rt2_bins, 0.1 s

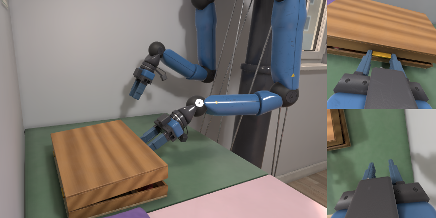R 410 -209 147, 46 0 -89, 0 -100 0, 38. L 505 126 67, 86 0 -51, 0 -100 0, 50. Base. Camera 814 795 410, -46 -84 -29, -88 47 5

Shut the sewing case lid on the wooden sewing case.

0 128 128 128 128 128 128 151 127 128 125 128 128 128 147 128 128 128
